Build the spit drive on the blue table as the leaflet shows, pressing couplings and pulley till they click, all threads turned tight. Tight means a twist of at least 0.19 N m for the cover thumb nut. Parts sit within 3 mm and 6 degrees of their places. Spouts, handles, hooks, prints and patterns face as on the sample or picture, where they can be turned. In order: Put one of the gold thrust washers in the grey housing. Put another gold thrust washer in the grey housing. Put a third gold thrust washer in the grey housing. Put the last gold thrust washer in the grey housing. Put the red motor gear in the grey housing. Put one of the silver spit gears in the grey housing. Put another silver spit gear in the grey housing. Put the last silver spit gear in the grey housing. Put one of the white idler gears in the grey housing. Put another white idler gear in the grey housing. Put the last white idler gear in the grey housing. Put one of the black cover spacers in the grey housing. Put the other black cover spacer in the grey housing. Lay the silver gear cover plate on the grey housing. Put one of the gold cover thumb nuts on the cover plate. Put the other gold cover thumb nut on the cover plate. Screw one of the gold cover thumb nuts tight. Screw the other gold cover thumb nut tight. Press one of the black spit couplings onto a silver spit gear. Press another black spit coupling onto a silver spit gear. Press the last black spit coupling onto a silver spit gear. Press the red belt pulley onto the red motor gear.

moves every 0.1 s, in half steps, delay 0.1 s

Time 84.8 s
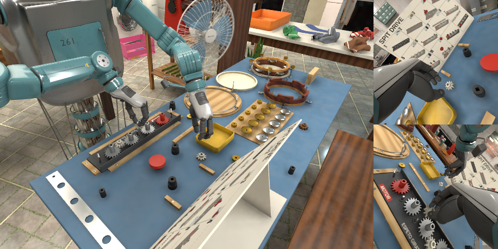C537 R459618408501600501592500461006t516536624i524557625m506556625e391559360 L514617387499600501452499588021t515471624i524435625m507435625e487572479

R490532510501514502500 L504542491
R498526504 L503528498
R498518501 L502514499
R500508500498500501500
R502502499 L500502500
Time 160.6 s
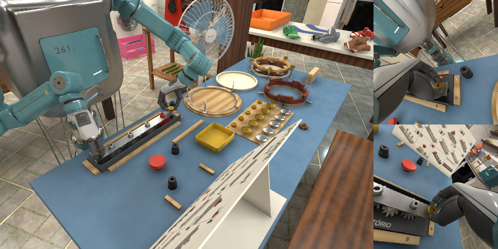C537 R432625376501600500550500414015t514531624i525562625m505562625e352606392 L487625441500600500599500486017t516470624i523438625m507437625e495576501

hold
L499500498500502500500
hold
hold
R500500500500502500500t502513496i498492498m501493498 L499502498t500486496i499507498m500507497e505492502
Rt499500500i500499500m500499500 Lt499500500i500501500m500501500e508488502
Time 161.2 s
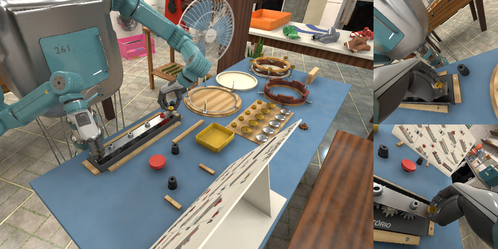C537 R432625376501600500551500414016t515531624i525562625m505562625e352606392 L487625441500600500598500481017t516470624i523438625m507437625e497574500

R500502500501488502500t500499500i500501500m500501500 L499502498500488500500t500501500i500499500m500499500e509486511
R500502500501468502500t500499500i500502500m499501500 L500502500500468500500t500501500i500498500m500498500
R499502498500442500500t500499500i500502500m500502500e459484436 L500502500500442500500t500501500i500498500m500498500
R500500500500422500500t500498500i500502500m500503500 L500502500500422500500t500502500i500497500m500497500
R500500500500412500500t500497499i500503499m500504499 L500500500500412500500
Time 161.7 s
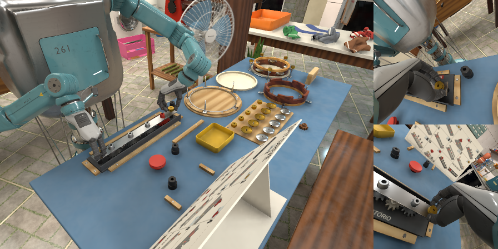C537 R432625376500600500573500432022t515528624i525565626m504565626e345603380 L487626441500600500599500511023t516473625i523435625m507435625e496572509

R500498500502410499500m500502499 L500500500500410500500m500499500e474494579
R500498500502408499500t500499500i499502500m501501500 L501500502500410500500
R500498500502408499500 L500500500500410500500
R500500500502410499500 L500500500499410498500t499500500i500499500m500499500
R502500499502410499500m501500500 L500500500497410499500
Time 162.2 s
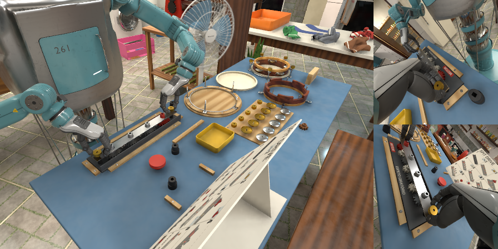C537 R432625377499600499600501507027t515526624i524568626m505568625e339589355 L487626441500600501560499580026t516474625i523433625m507433625e490569528

R502498499502410499500 L500500500498410501500
R501498497502410499500 L500500500498410501500
R501500497503410501500 L497500499500410500500
R502500499503410501500 L499500498500410500500e445558508
R501498502502408499500 L502500499500408500500
